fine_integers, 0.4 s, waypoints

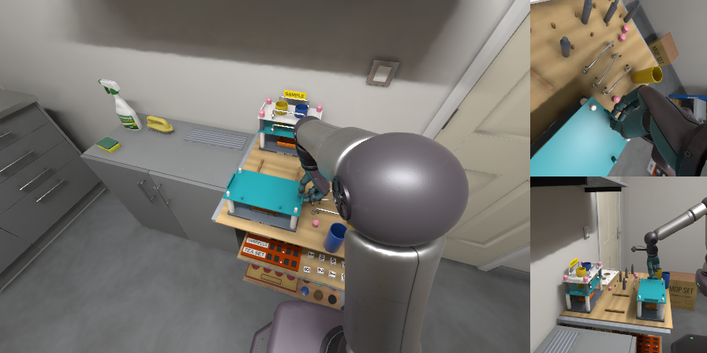R 439 169 969, -20 37 -90, 9 -91 -40, 4, tips 16 35 125, 23 56 125, 3 53 125, -10 44 56, -21 38 54. Base. Camera 17 177 1517, 64 19 -75, 28 -96 0
43906,16915,96932,-27247,-1801,2566,437,1553,3530,12480,2296,5611,12543,331,5322,12467,-1007,4350,5570,-2075,3798,5438,0,0,0

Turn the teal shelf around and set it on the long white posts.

43865,16872,97937,-27219,-1804,2564,6582,1551,199,12438,2294,8963,12534,463,8962,12546,-1003,4218,6024,-2075,3798,5737,-1,2,0
